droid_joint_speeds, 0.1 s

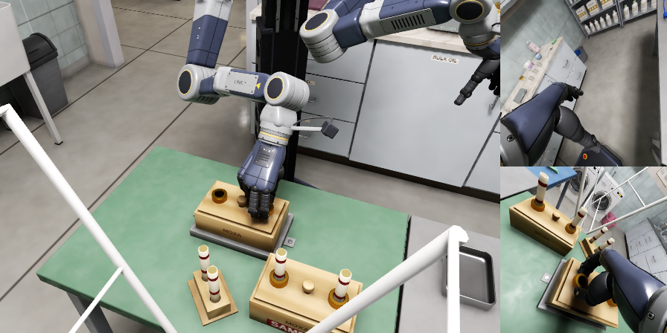R joints 22 34 -53 86 -6 -91 63, 557 -170 95, 0 0 -100, 82 -57 -1, 26, tips 15 26 124, 24 66 125, 7 67 126, -9 41 58, -21 41 52. L joints -44 66 65 98 -96 -93 51, 448 316 255, 4 -2 -100, 20 -98 3, 96, tips 15 12 123, 21 -106 124, 4 -106 125, -13 -107 122, -28 -104 102. Torso joints 657. Base. Camera 1086 -282 682, -74 11 -66, 14 99 1

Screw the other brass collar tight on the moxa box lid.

[-0.67, 0.47, 0.28, -0.78, 0.00, -0.89, 1.55, 0.88, -0.002, -0.043, 0.012, 0.005, 0.022, 0.001, -0.004, 0.024, 0.011, 0.000, 0.000, 0.000, 0.000, 0.000, 0.000, 0.00, 0.02, -0.02, 0.00, -0.02, -0.01, -0.01, 0.00, 0.000, 0.000, 0.000, 0.000, 0.000, 0.000, 0.000, 0.000, 0.000, 0.000, 0.000, 0.000, 0.000, 0.000, 0.000, -0.009, 0.000, 0.000, 0.00]
